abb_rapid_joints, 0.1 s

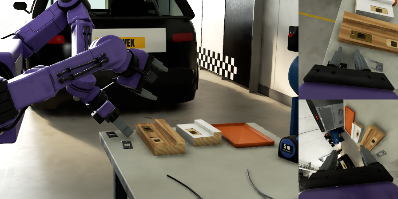R joints 131 84 65 132 83 43 94, 500 -182 1066, 66 59 -46, -39 -25 -89, 71. L joints 132 10 51 129 45 76 108, 447 45 872, 67 9 -74, 12 -99 0, 40. Torso joints 656. Camera 267 -1461 1316, 16 96 -22, 99 -16 1
T_ROB_R: MoveAbsJ [131.5,83.9,65.3,132.1,83.0,43.4,94.1], vmax, fine, tool0;
T_ROB_R: g_MoveTo 71.0;
T_ROB_L: MoveAbsJ [132.3,10.3,51.3,128.7,45.2,76.5,107.5], vmax, fine, tool0;
T_ROB_L: g_MoveTo 39.7;
Set_torso [656.0];

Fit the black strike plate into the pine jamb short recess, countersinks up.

T_ROB_R: MoveAbsJ [131.5,83.9,65.3,132.1,83.0,43.5,94.1], vmax, fine, tool0;
T_ROB_L: MoveAbsJ [134.8,12.1,52.6,131.9,46.6,77.6,107.0], vmax, fine, tool0;
T_ROB_L: g_MoveTo 73.6;
